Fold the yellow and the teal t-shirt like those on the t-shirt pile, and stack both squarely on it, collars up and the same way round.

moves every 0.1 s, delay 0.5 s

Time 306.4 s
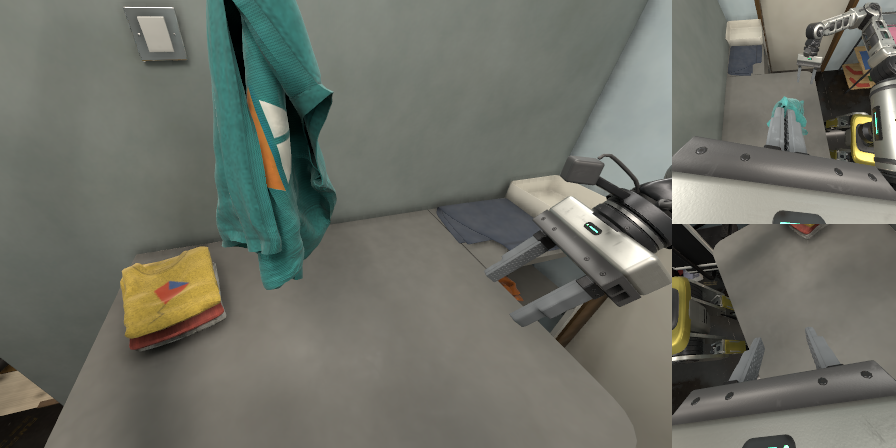C536 R552569306436576499499500600058e629532248 L478477320570570513502517401003e409497282 E500535

hold
hold
hold
hold
hold
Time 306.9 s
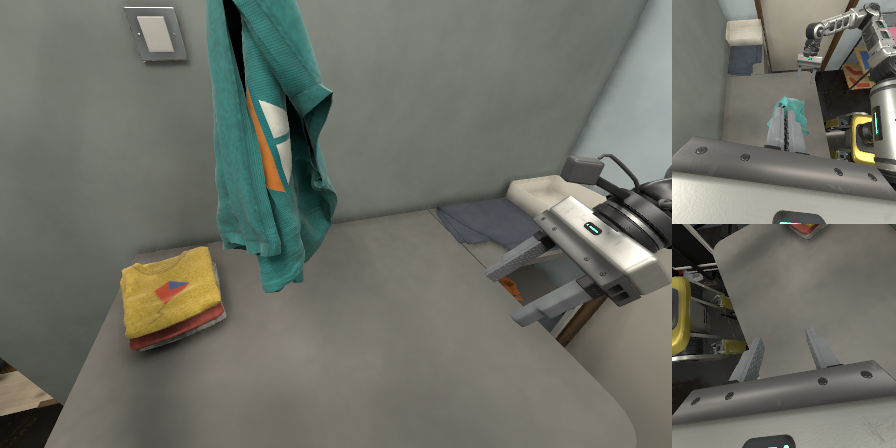C536 R552569306436576499499500600058e629532248 L478477320570570513502517401003e409497282 E500535

hold
hold
R498501504500500503500
R496502508500500507500
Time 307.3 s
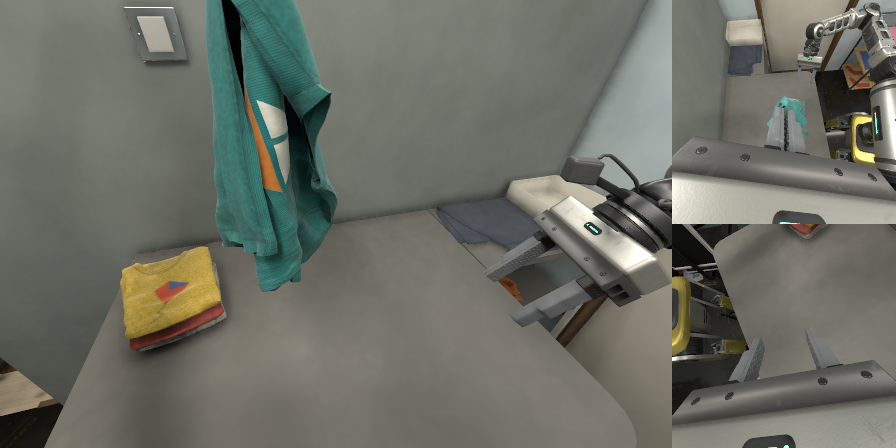C536 R552569306436576499499500600058e629532248 L478477320570570513502517401003e409497282 E500535

R493503513500500510500
R491504515500500512500
R488505516500500514500
R487505517500500515497
R485504518500500516500
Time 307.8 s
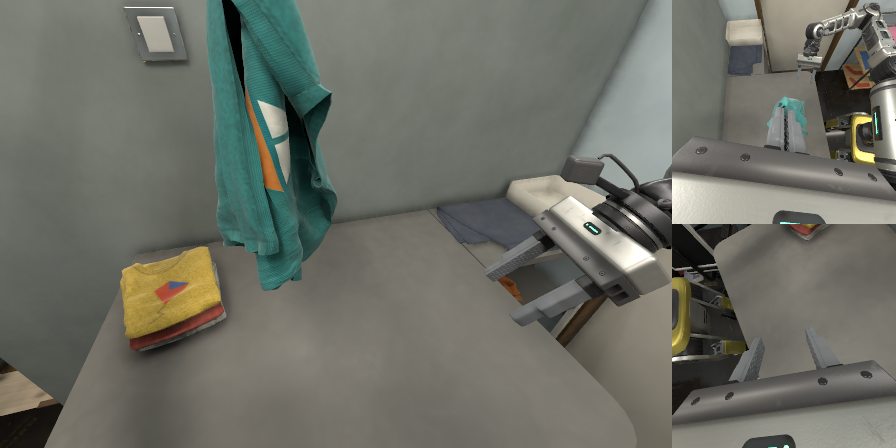C536 R552569307433574499499500600058e629533249 L478477320570570513502517401003e409497282 E500535

R484504517500500516500
R484504516501500516500
R484504515501501516500
R482504514500501516500
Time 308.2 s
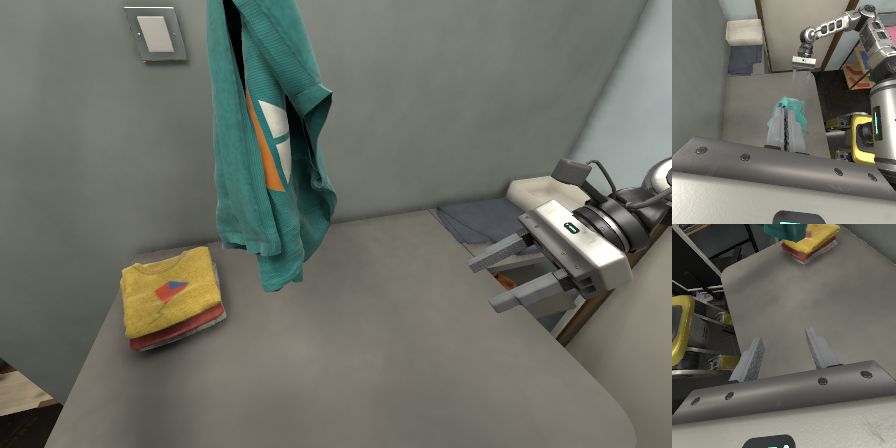C536 R547571314420560499499501600058e627535253 L478477320570570513502517401003e409497282 E500535

R481504513500500516495
R481504512500500517500
R480504511500500517500e487519516
R477504510500500516500
